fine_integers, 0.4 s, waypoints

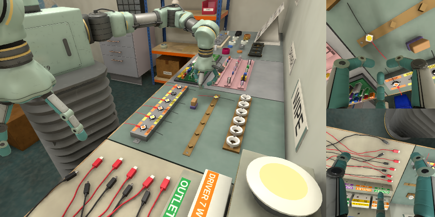R 433 -132 224, 0 0 -100, 0 100 0, 142, tips 0 -82 147, 71 41 147, -71 41 147. L 384 500 59, -2 4 -100, 36 -93 -5, 30, tips 0 23 132, 20 -11 132, -20 -11 133. Base. Camera 837 -156 470, -62 55 -56, 69 72 -6
43331,-13154,22356,-39,-31384,-1,14210,0,-8182,14668,7070,4081,14674,-7069,4079,14675,38396,49992,5887,-30455,-5660,240,2952,0,2262,13226,1988,-1141,13219,-1964,-1146,13270,0,0,0

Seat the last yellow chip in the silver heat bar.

43230,-13259,22400,-42,-31394,-17,14210,0,-8180,14669,7068,4079,14675,-7068,4079,14675,44017,52041,2507,-30706,-6372,-34,2939,0,2279,13230,1947,-1113,13260,-1957,-1150,13199,13,-24,-3
